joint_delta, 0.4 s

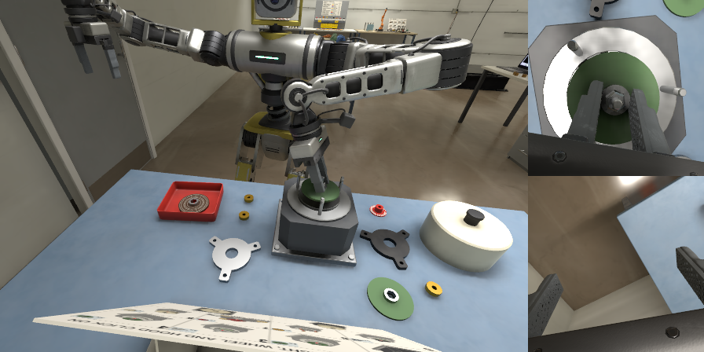R joints 131 80 -103 102 -76 115 -151, 351 -420 332, 0 0 -100, 7 100 0, 110. L joints 103 46 -109 116 83 -99 -28, 398 254 161, 4 40 -92, 99 -10 0, 26. Torso joints 396. Base. Camera 875 290 498, -77 -29 -57, -37 93 2

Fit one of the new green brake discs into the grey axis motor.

R500499500500500500500500 L478497490496478517507490 B500500500
